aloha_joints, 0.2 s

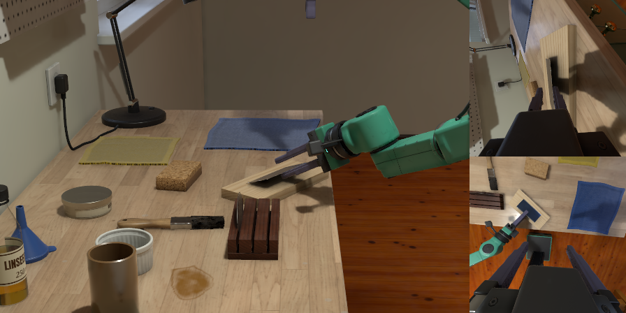R joints 130 -2 -109 29 127 -116 32, 524 -99 338, 0 0 -100, 0 -100 0, 80. L joints 82 50 -111 109 3 -25 -7, 573 22 50, 69 -52 -50, -39 30 -87, 20. Torso joints 764. Camera 554 1473 546, 8 -95 -31, -100 -7 -2
[1.423, 0.866, -1.946, 1.906, 0.060, -0.430, -0.119, 0.25, 2.271, -0.030, -1.911, 0.499, 2.224, -2.019, 0.559, 1.00, 0.764]

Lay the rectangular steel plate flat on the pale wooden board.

[1.422, 0.867, -1.945, 1.907, 0.059, -0.430, -0.120, 0.25, 2.272, -0.030, -1.911, 0.500, 2.224, -2.019, 0.560, 1.00, 0.764]
